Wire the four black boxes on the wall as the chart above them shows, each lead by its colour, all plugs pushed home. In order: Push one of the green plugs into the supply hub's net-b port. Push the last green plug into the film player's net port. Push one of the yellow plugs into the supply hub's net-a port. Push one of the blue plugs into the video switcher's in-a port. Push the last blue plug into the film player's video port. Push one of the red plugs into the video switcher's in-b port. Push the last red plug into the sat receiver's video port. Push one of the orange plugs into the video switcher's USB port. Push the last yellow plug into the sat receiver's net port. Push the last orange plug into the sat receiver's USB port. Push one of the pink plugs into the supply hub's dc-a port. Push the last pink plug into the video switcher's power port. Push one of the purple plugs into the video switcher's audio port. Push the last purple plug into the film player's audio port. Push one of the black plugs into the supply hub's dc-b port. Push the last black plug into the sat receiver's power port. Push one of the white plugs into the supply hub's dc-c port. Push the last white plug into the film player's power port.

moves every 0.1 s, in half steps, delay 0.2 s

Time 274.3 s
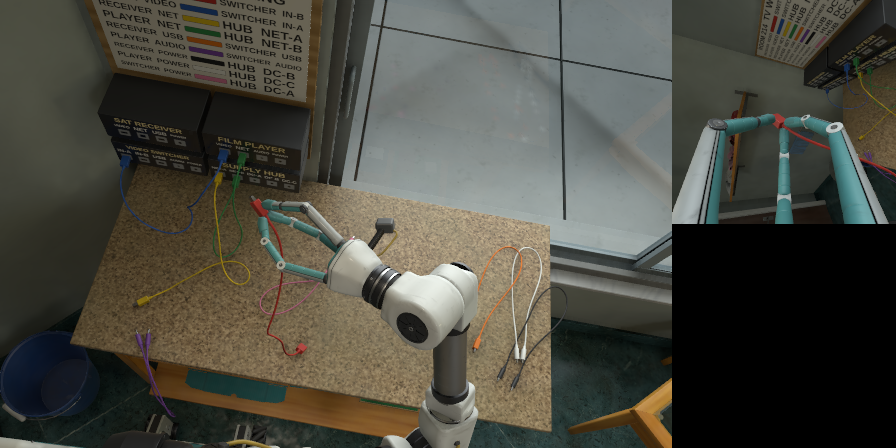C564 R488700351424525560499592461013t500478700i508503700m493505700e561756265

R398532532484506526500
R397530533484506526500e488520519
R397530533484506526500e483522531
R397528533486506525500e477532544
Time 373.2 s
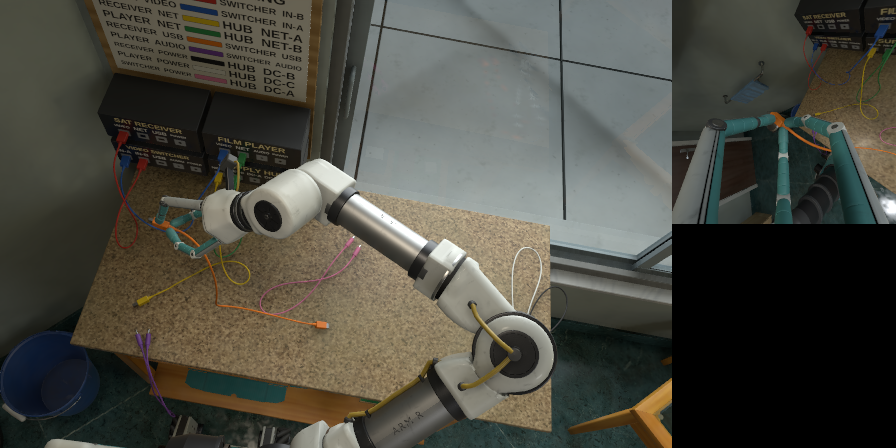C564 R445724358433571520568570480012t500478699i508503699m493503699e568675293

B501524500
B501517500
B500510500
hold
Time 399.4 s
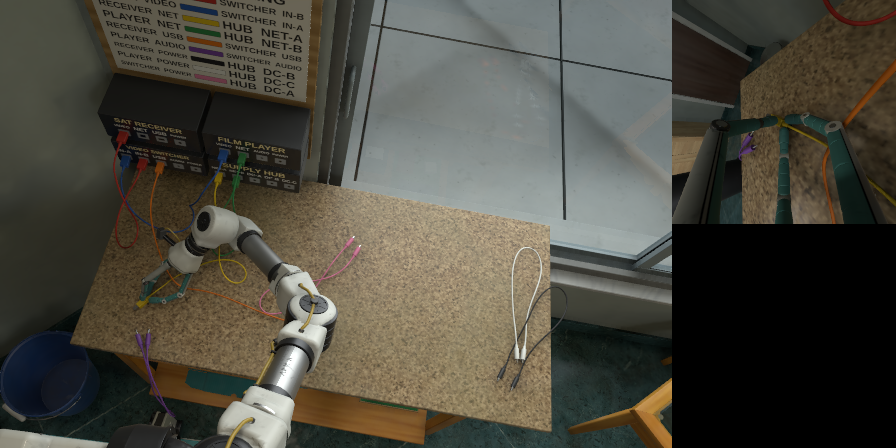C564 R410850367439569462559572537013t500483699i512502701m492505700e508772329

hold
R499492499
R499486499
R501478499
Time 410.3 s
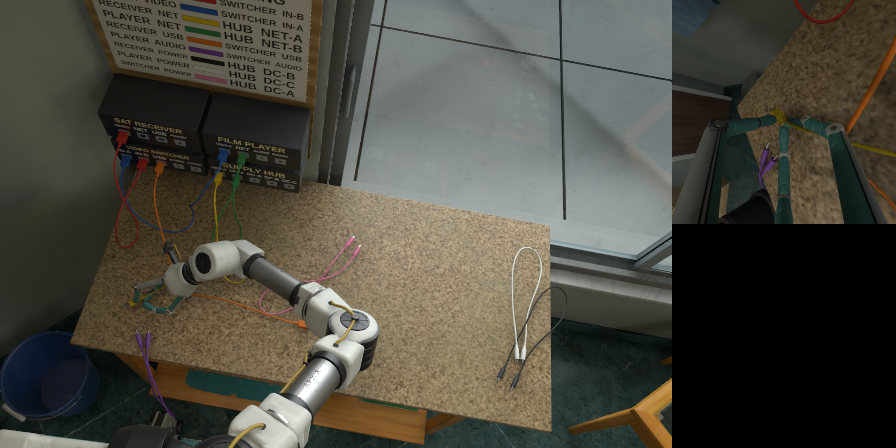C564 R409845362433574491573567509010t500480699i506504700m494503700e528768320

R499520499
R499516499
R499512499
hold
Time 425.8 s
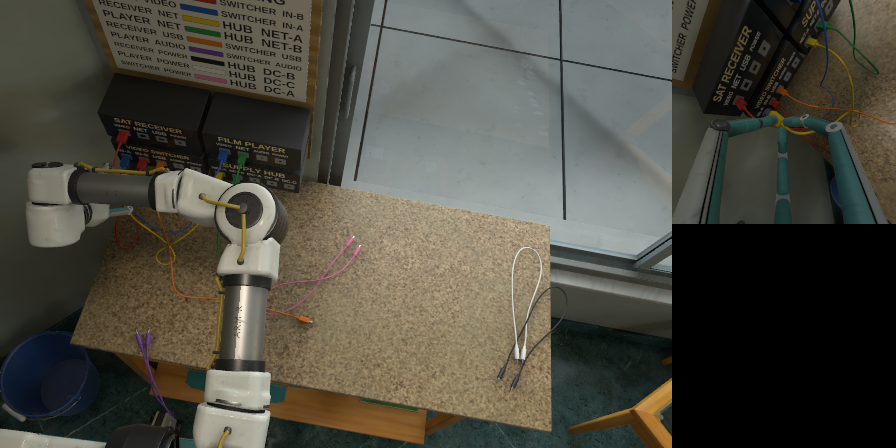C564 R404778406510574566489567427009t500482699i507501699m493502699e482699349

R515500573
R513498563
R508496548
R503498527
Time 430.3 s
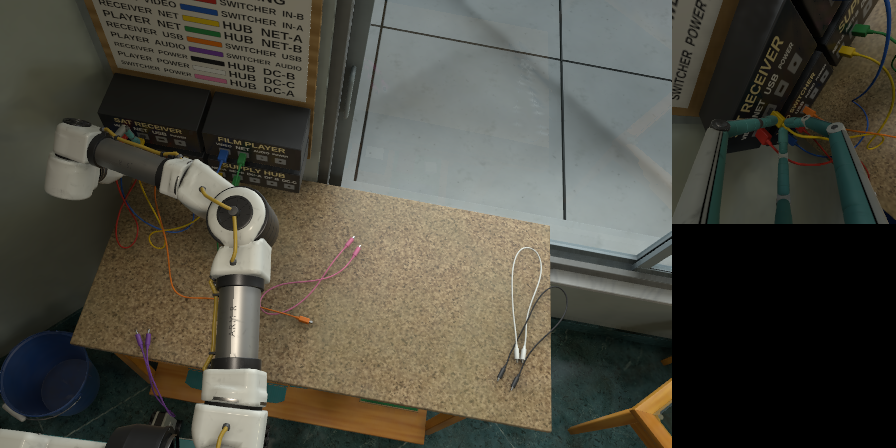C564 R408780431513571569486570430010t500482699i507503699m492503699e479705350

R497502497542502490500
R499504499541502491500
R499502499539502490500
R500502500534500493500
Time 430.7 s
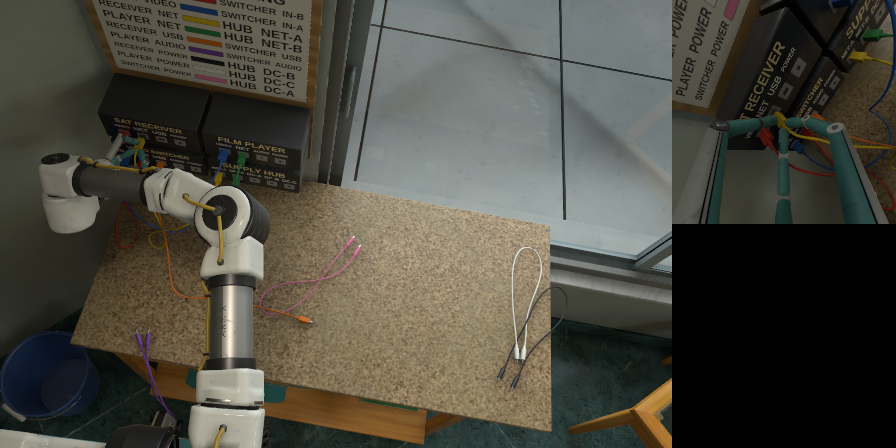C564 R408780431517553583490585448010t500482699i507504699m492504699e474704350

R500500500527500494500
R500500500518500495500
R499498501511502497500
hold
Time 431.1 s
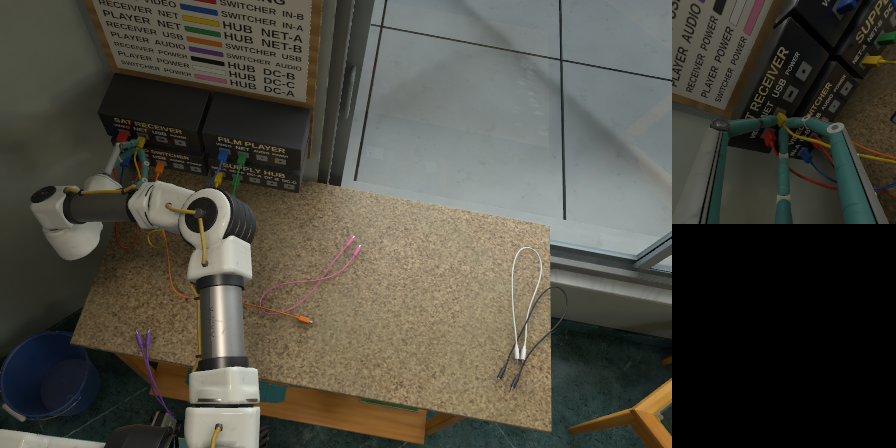C564 R408780431519534592493594466010t500482699i507504699m492504699e468706350

R500496503
hold
hold
hold
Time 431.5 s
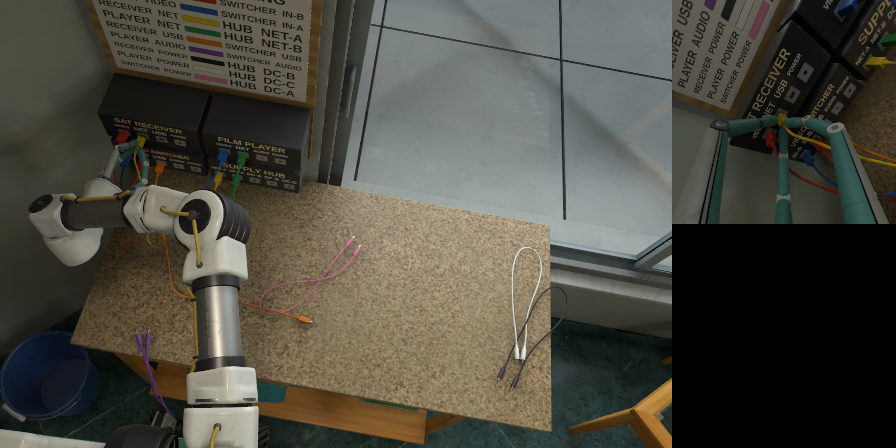C564 R408780431520530593494595471010t500482699i507504699m492503699e466707350

hold
R502496504
R502496507
R503494511
R505494515
R505494518
R507494520
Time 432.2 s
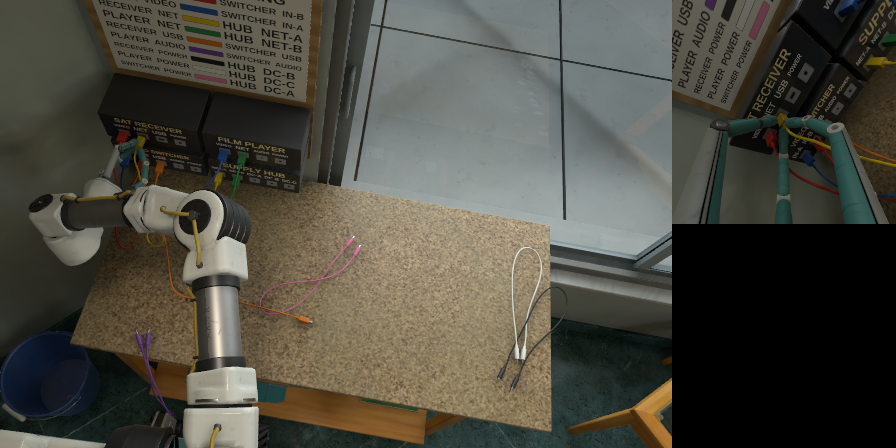C564 R408780431520530593494595471010t500482699i507504699m492504699e467707350

R507494520
hold
R507496520
hold
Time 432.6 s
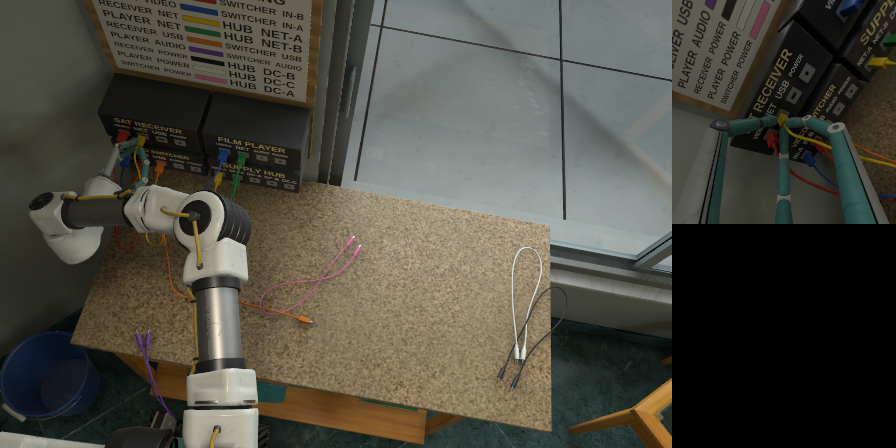C564 R408779432520530593494595470010t500482699i508504699m493504699e467707350

hold
hold
hold
hold
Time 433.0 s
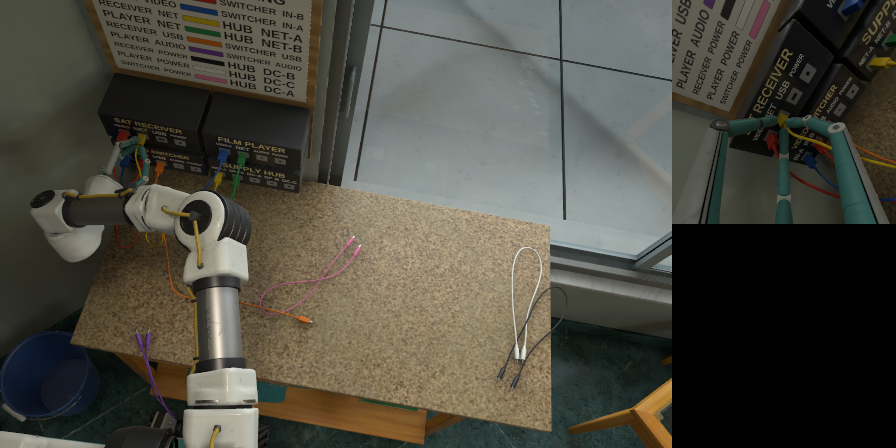C564 R409780433520530593494595470011t500482699i508505699m493504698e467707350

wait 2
R505494510t500503500i506503500m493504501
R505494507i507504500m492504501
R503494503i508504501m491504502
R500496492i503501501
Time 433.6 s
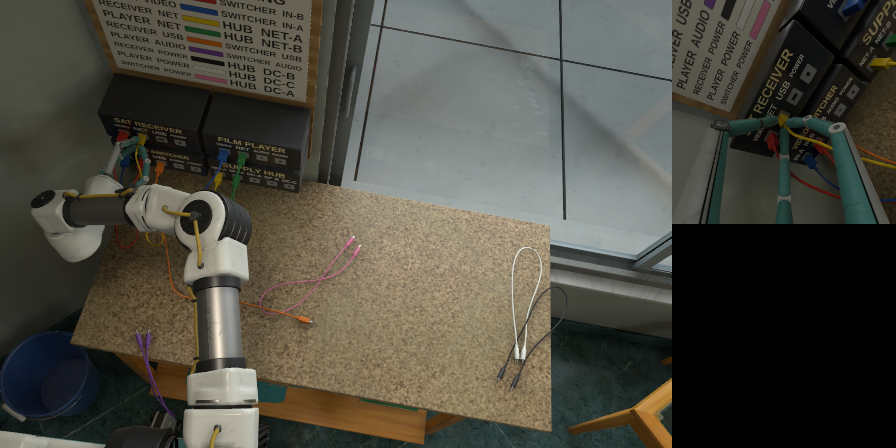C564 R409779433520530593494595470013t500484699i509506699m491507698e467707350

R495492476i499499500
R491486465
R488476451m502499500
R486468438m503499499
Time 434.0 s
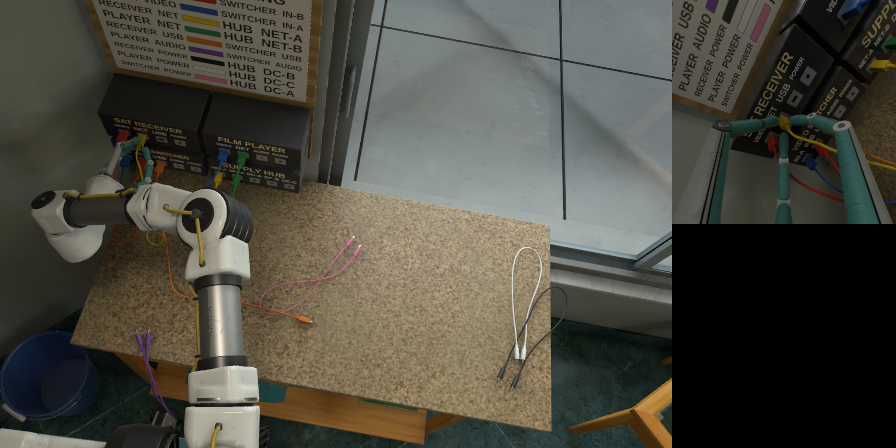C564 R409778432520530593494595471020t500485699i514508699m484509700e468707350

R484458426500500500500e495462493
R483454414
R482450413m501499500
R482454416
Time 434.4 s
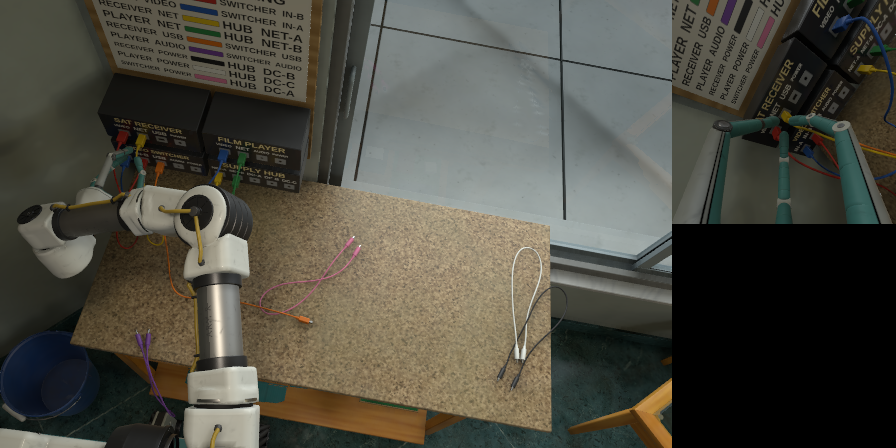C564 R407773421520530593494595471018t500485699i513508699m487508699e467702349

R484462431
R488470448e484470491
R493484469e481474491
hold
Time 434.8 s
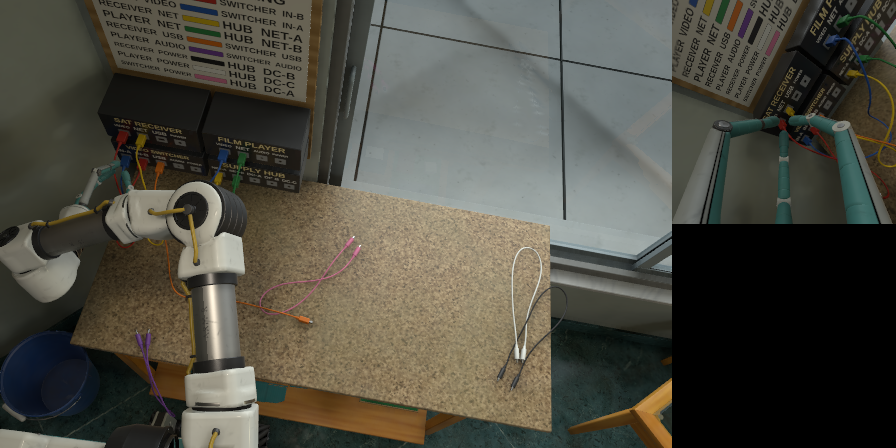C564 R405765408520530593494595471017t500485699i513508699m487507699e466696348

hold
hold
hold
hold
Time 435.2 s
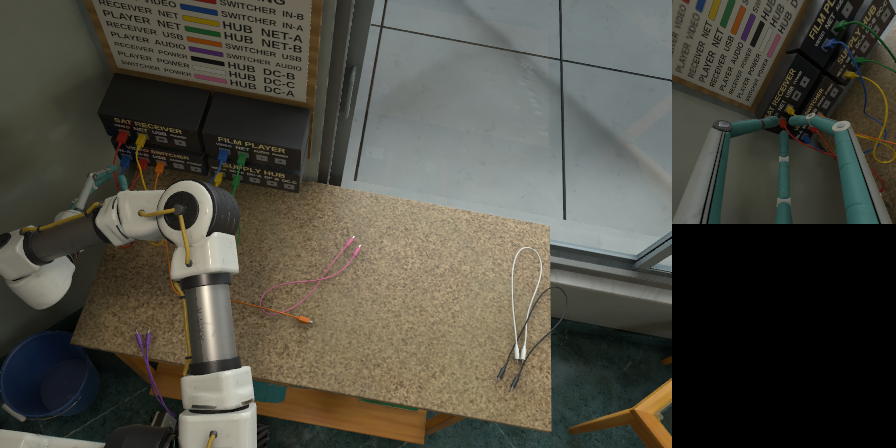C564 R404764405520530593494595471017t500485699i513508699m487507699e464693346

hold
B497497500
B489488500
B479476500
B470467500
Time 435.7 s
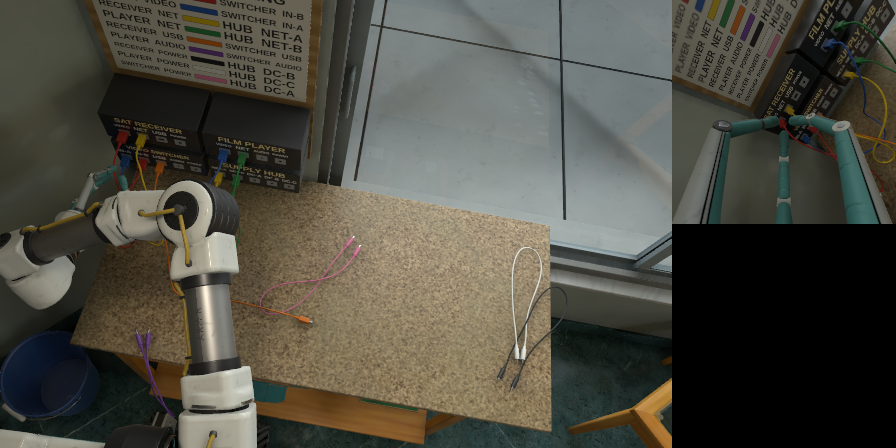C564 R404765405520530593495595471017t500485699i513508699m487507699e464693346

B465462500
B465463500
B470469499
R493500502 B480480499
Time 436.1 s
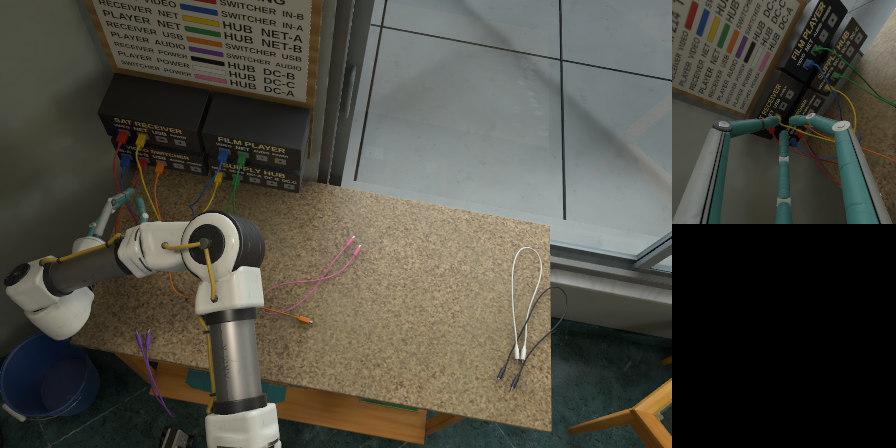C564 R418764389520530593494596471017t500485699i513508699m487507699e476692333

B491492500
hold
hold
hold
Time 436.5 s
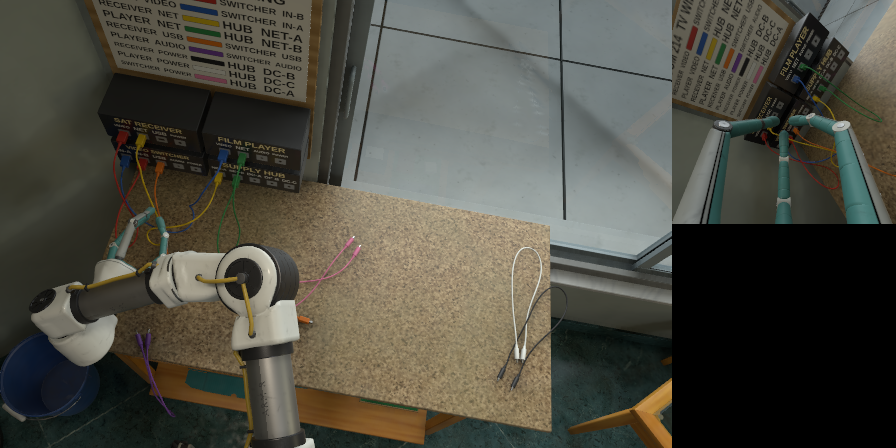C564 R427764381520530593494595471017t500485699i513508699m487507699e484693323

hold
hold
hold
hold
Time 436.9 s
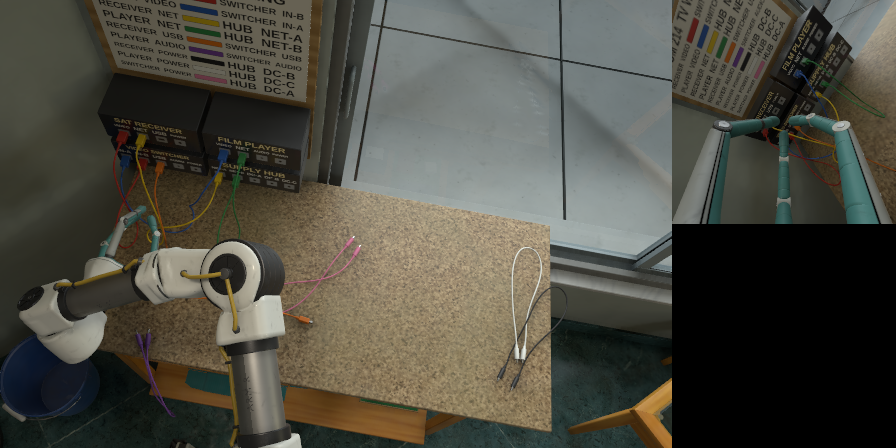C564 R423764382520530593495595471017t500485699i513508699m487507699e482693323

hold
hold
hold
R504490496493500502500
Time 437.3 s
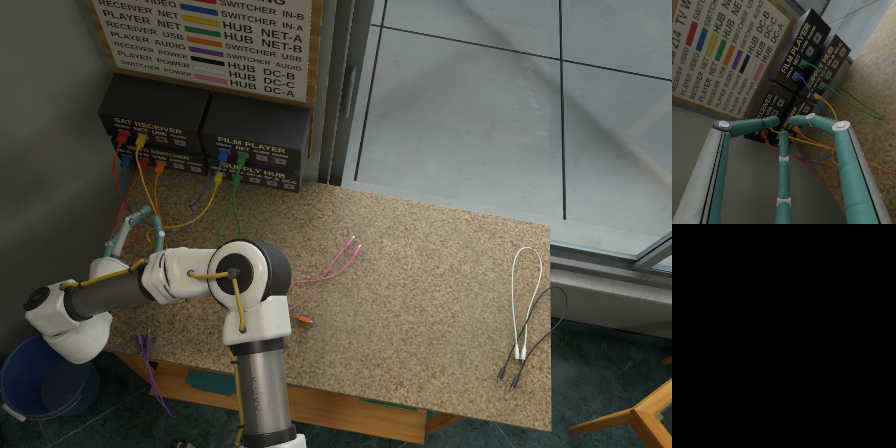C564 R425764382520530593494595471017t500485699i513508699m487507699e484692323

R514478494486500503500
R525462490475500504500
R533450487466498507500
R540442485459498509500
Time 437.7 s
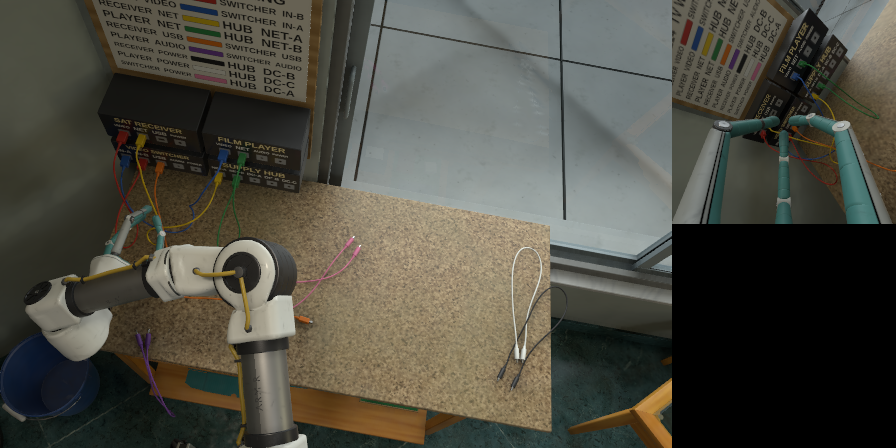C564 R426763381520535592493594466017t500485699i513508699m487507699e486691323

R543438485455498511500
R543436485454498509500
R542436487454496509500
R542436487455496511500
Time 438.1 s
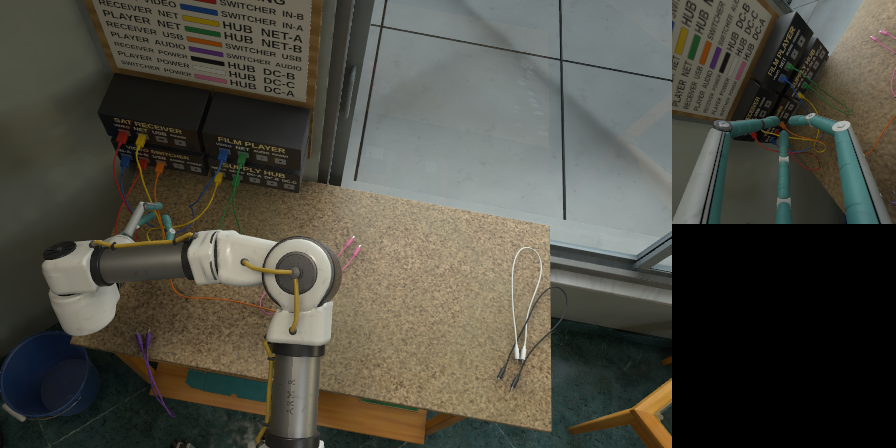C564 R433754378517557580489582444017t500485699i513508699m487507699e503684321

R542438487455498511500
R543442488457500509500
R542450490458502508500
R540470488465508506500
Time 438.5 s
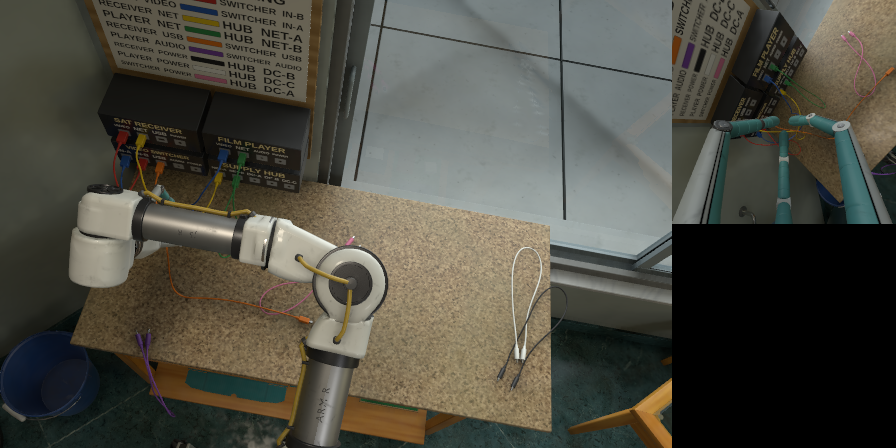C564 R441745375512578562486563423017t500485699i513508699m487507699e519682317

R538498485475516504500
R536532487487526499500e507508501
R535558486497536494500
R533574484502542491500
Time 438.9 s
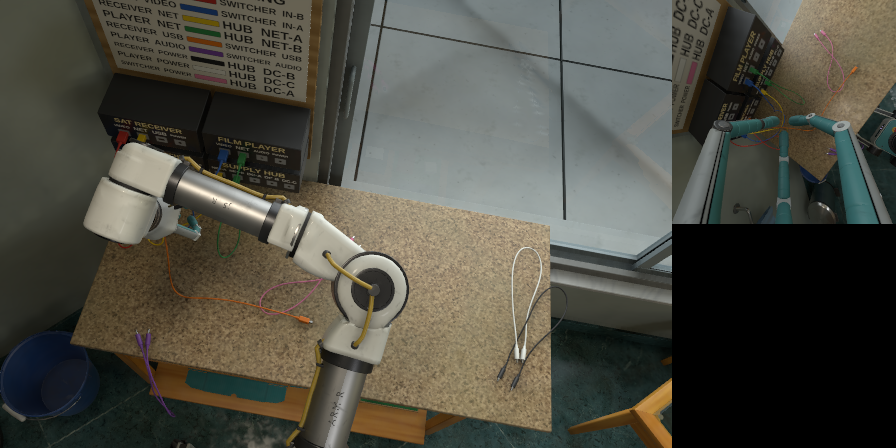C564 R449742372512589544479546414017t500485699i513508699m487507699e525683316

R533582484504544490500
R535584486504546490500
R535586488507546490500
R535584488507546490500
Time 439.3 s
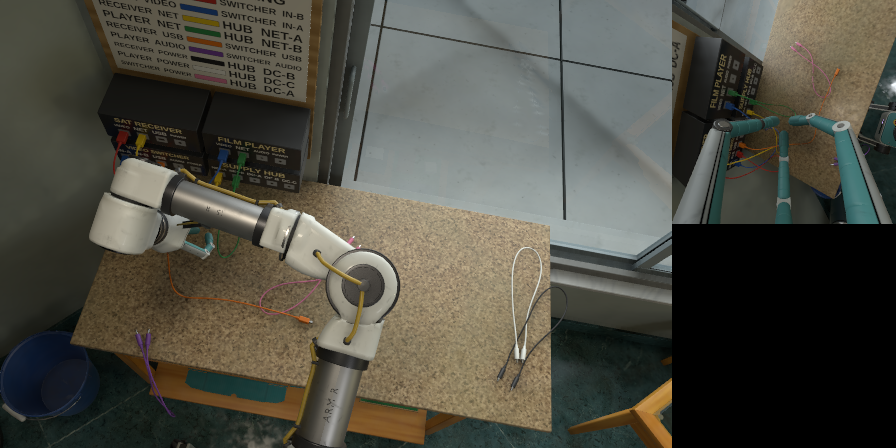C564 R456755370526588540461548421017t500485699i513508699m487507699e523685317

R535586486507546490500
R536586487507546490500e470524516
R536586487507546490500e467518513
R535584488507544490500
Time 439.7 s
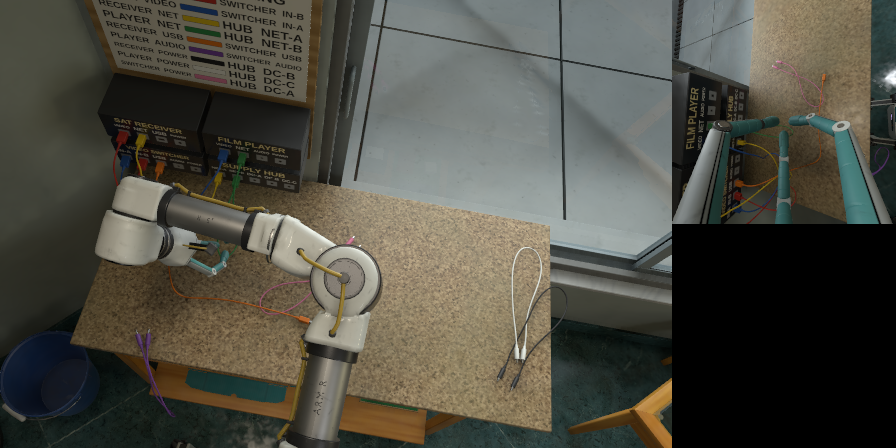C564 R464770367542584534443553437017t500485699i513508699m487507699e519691321

R535584488505544491500
R538586488504544490500e477552517
R539586490504546490500e471542514
R538586488507546490500e469542513
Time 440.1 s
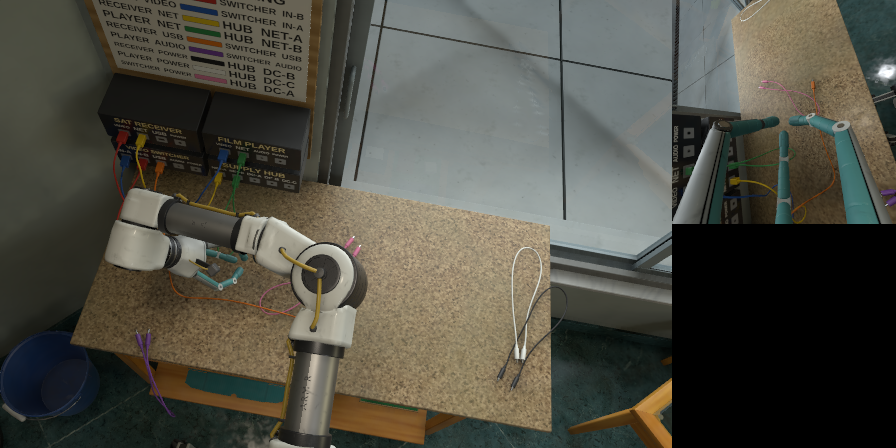C564 R472786365555581523432559456017t500485699i513508699m487507699e513697323

R536584490507546490500
R539584490507544490500
R541584491505544491500
R541586491505544491500
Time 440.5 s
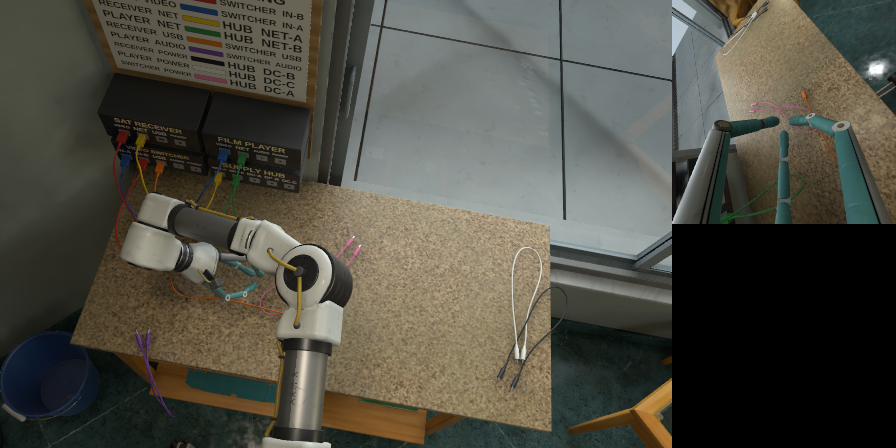C564 R480801363564576509427564479017t500485699i513508699m487507699e508705326

R539586490507544490500
R539586490507544490500
R538584491508542491500
R532582491507536493500
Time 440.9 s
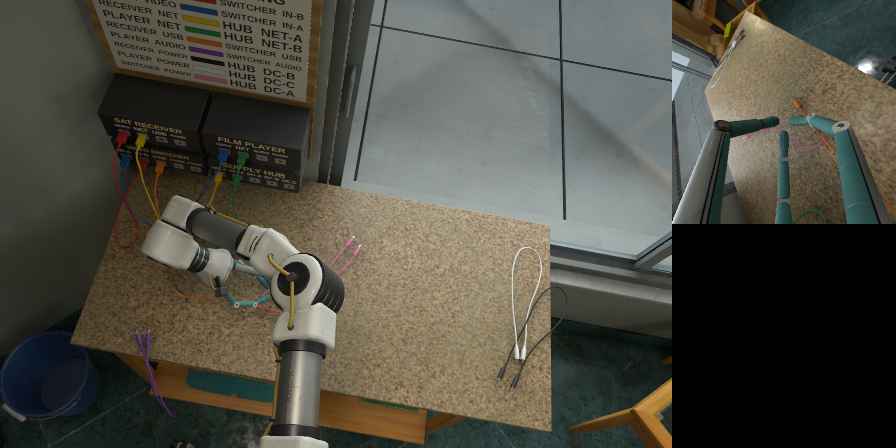C564 R488816360569572493428569501017t500485699i513508699m487507699e505718327

R527578492505528494500
R515564495503518497500
R507548495
R500526497
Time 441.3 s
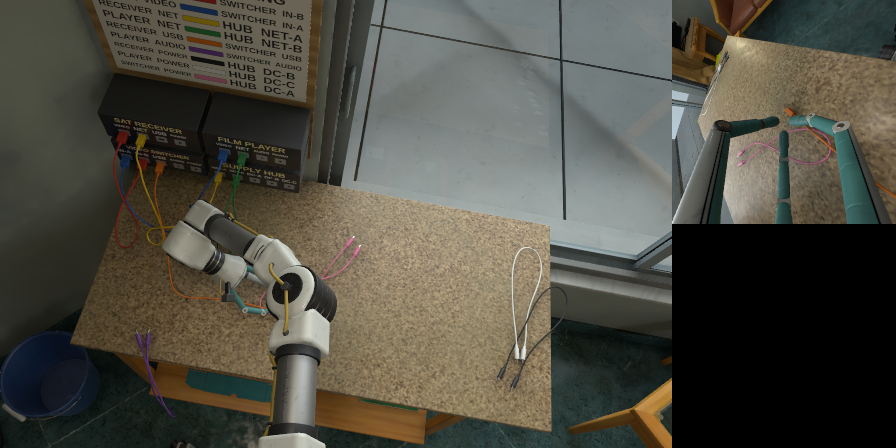C564 R494831359569569480433572518017t500485699i513508699m487507699e503731326

R500510497
R499500499501500499500
hold
hold
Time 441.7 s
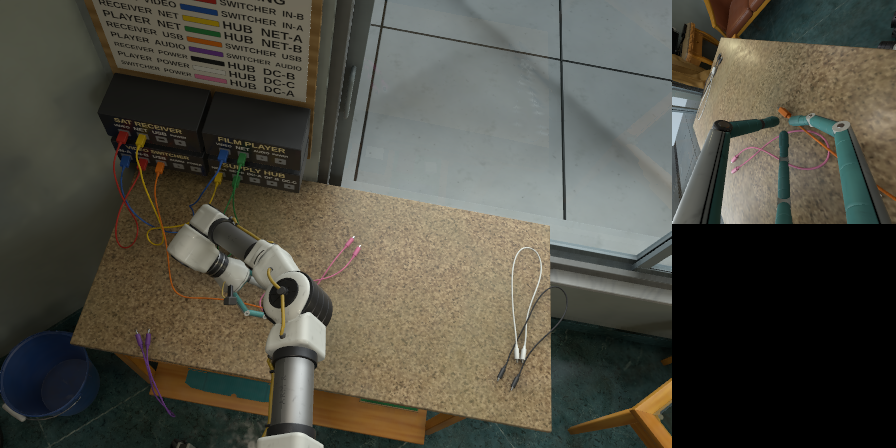C564 R494836358569570479433572520017t500485699i513508699m487507699e502736326

hold
hold
Rt500495500
hold
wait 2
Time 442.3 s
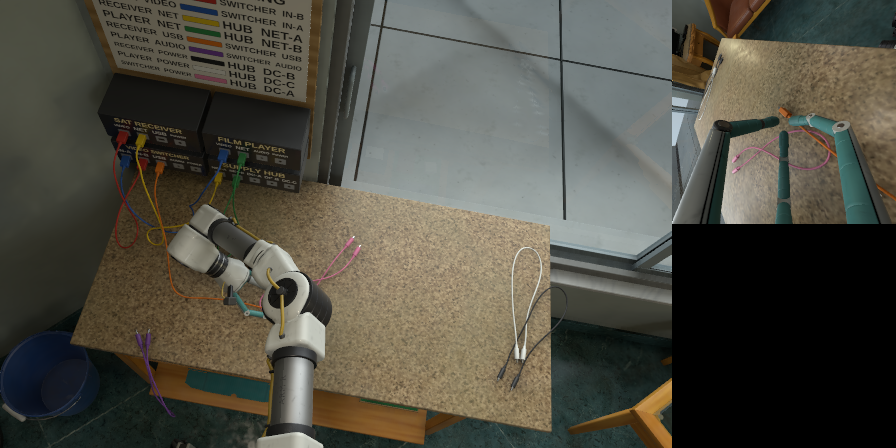C564 R494836358569569479434572521017t500484699i513508699m487507699e502736326

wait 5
R504504496
R511512494
R524522492
R531528490
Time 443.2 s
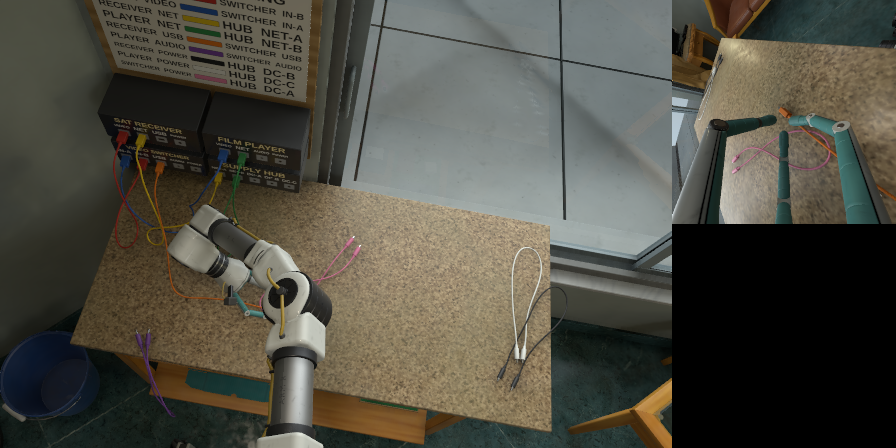C564 R495836358569569479434572521020t500480699i513508699m487507699e502736326

R534534490499502501500
R532536489
R527534492
R520530493
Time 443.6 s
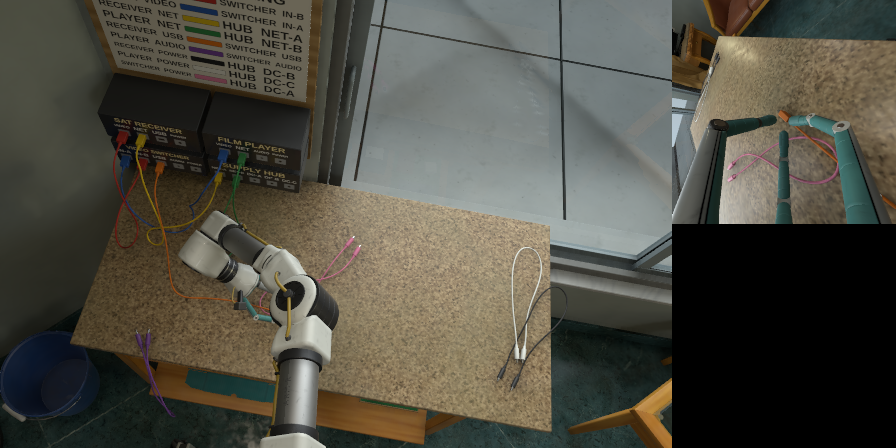C564 R500842357569569478434572521020t500480699i513508699m487507699e505739325

R513524495
R507522495
R504516496
R500512497
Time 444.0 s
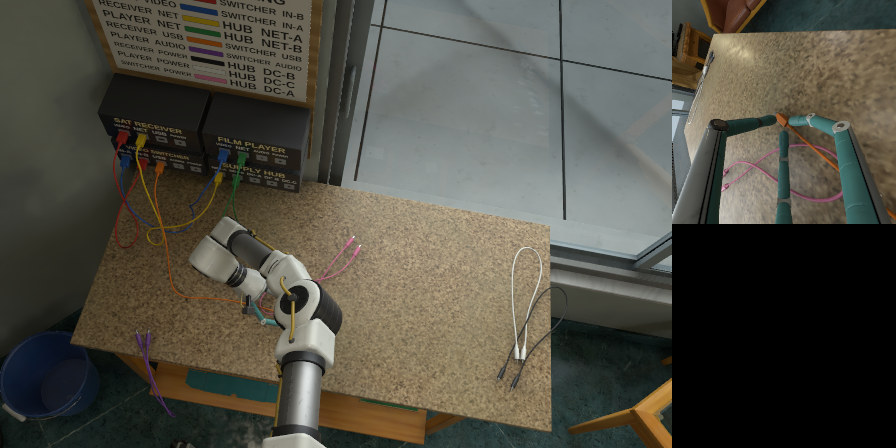C564 R504847356568569478434572521020t500480699i513508699m487507699e507742324

hold
hold
hold
hold
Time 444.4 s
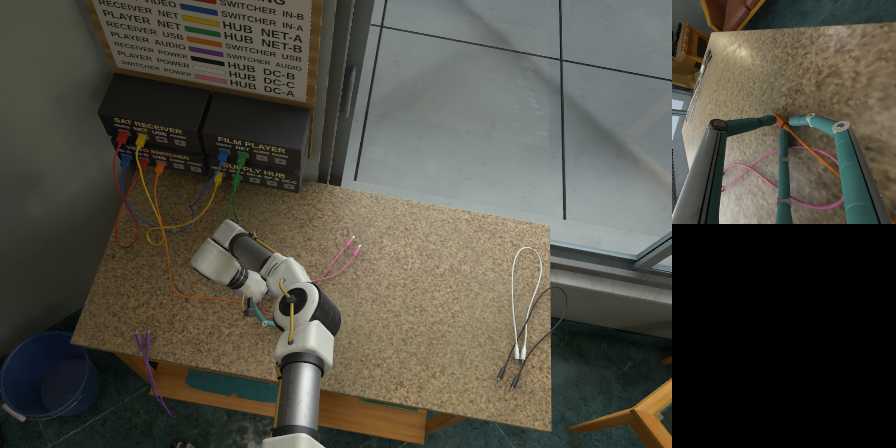C564 R504850356568570478434572521020t500480699i513507699m487507699e506744324

hold
R500498497
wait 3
Ri492496500m501500500
Rm512494500
Rm511495501
R499496499m510495499
Ri494498499m510495497
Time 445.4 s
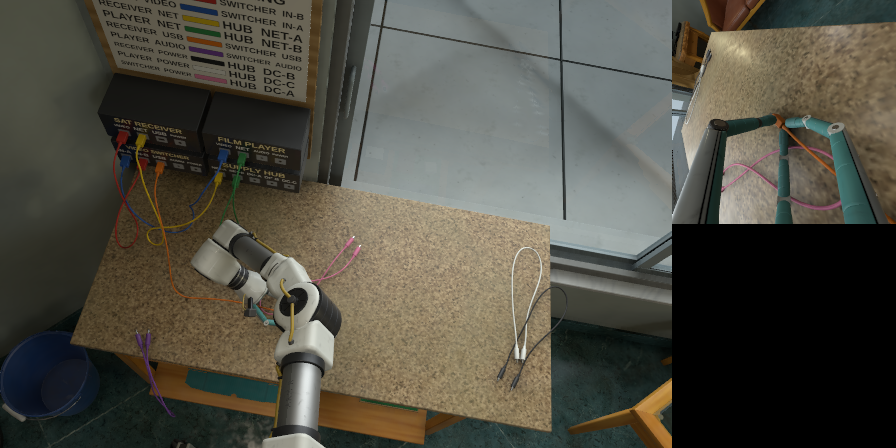C564 R504850356568570478434572521013t500480699i508504700m491505700e506744324

Ri490498498m510495495
R499498499i486498497m510496494
Ri483499495m508500494
Ri480500494m508503495
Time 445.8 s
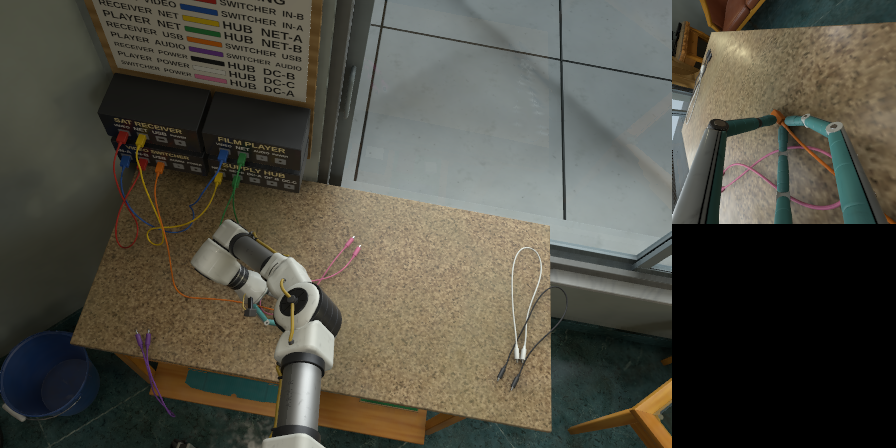C564 R504850356568570478434572521011t500480699i509503701m494501700e507744324

Ri480499492m511504495
hold
hold
hold
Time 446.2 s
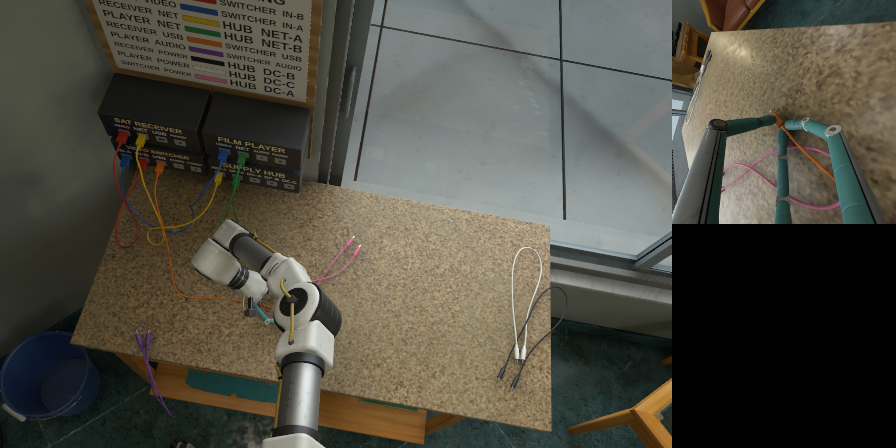C564 R505850356568570478434572521012t500480699i503506700m489504699e506744324

Ri504495500m509498501
Ri507493500m511499502
Ri507491499m512500501
Ri501495498m513499499
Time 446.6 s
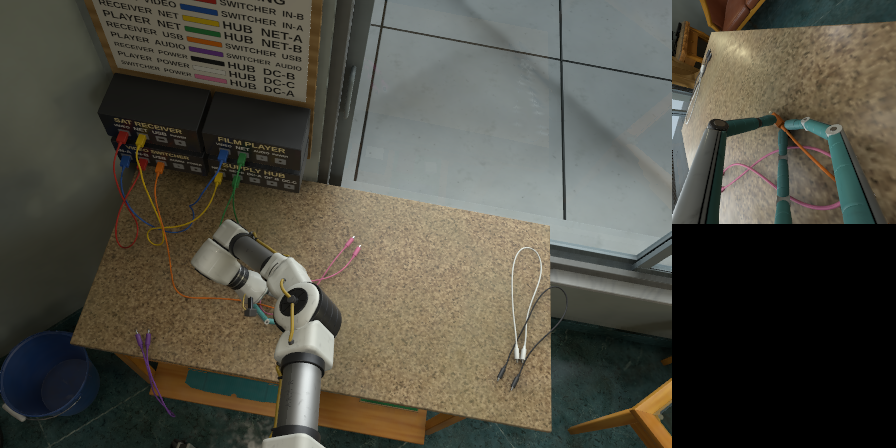C564 R505850356568570478434572521012t500480699i507503700m491504700e506744324

Ri493501498m509498497
Ri486507498m503496496
hold
Ri493506500m493497498
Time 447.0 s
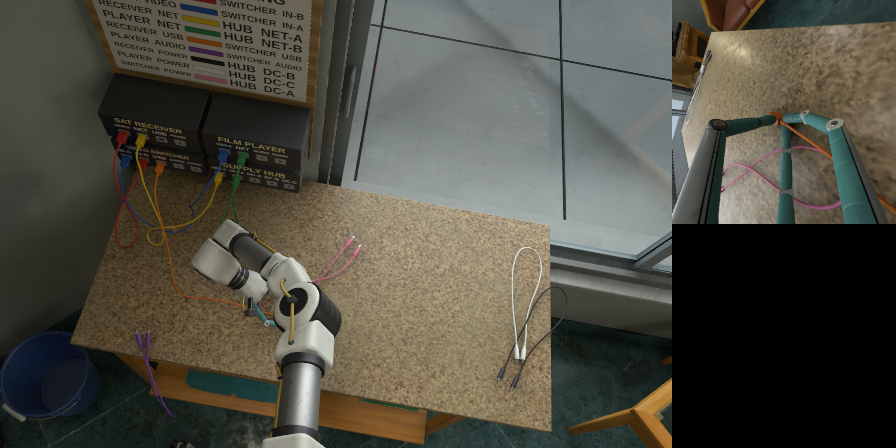C564 R505850356568570478434572521012t500480699i512498699m500505701e506744324

Rt500502500i498501501m493498499
Rt500504500i500499501m497499500
Rt500504499i501498500m501499500
Rt500504499m505499500
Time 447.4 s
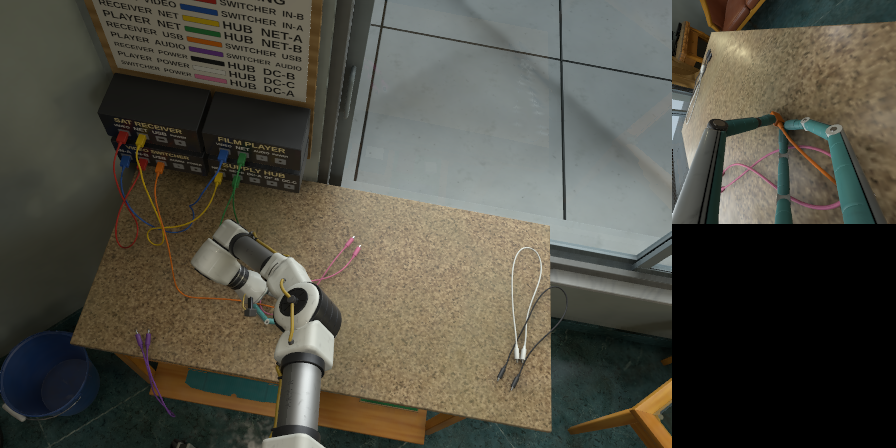C564 R505850356568570478434572521011t500479700i504505700m492503699e506744324

Ri502498500m507499500
Rt500502499i501497499m509498499
Rt500501499i500496498m508496498
Rt500500499i497496498m506495497
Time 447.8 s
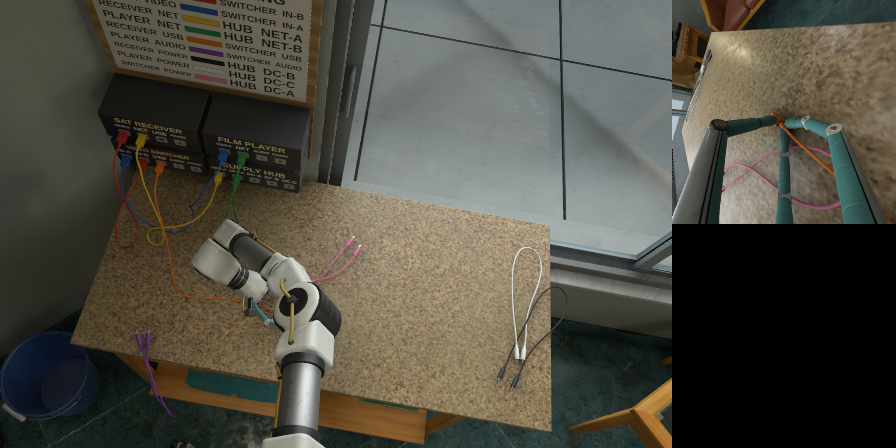C564 R505850356568570478434572521010t500481699i507504700m495505700e506744324

Rt500499500i501499498m498501498
Ri502501499m491505499
Rt500502501i503504500m489508500
Ri502504501m490507501
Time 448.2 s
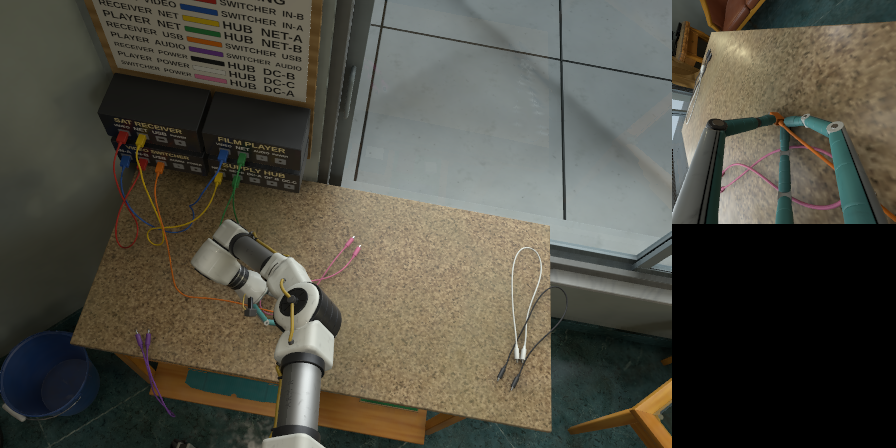C564 R505850356568570478434572521011t500479699i509502699m496504699e506744324

Rt500501500i501502501m497502501
Ri500500501m499500503
Rt500499500m504498503
Rt500499500m506497502
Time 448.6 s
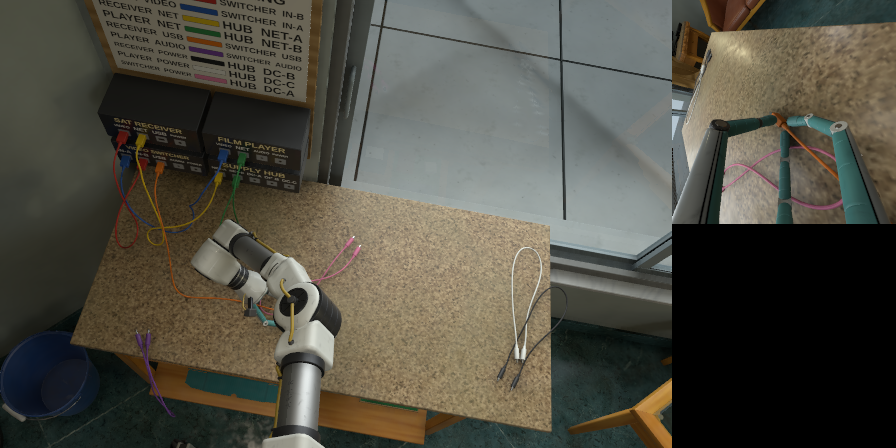C564 R505850356568570478434572521018t500481700i511506699m489508699e506744324

Rm506499502
Rm504501501
Rm500504499
Ri498500500m497507497
